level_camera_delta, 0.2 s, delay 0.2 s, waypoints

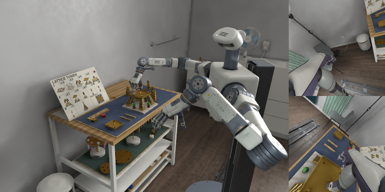R -44 662 1618, 6 100 8, -56 9 -82, 52, tips 15 1 124, 15 92 126, 7 44 70, -10 40 61, -21 39 56. L 112 507 850, 0 100 0, 100 0 1, 96, tips 15 12 123, 21 -106 124, 4 -106 125, -13 -107 122, -28 -104 102. Base. Camera 806, 0 40 92, 100 -1 0

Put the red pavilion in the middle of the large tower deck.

R435499454503518507479t500515500i500485500m500500503r500500504l500500504 L500500500 B500500500
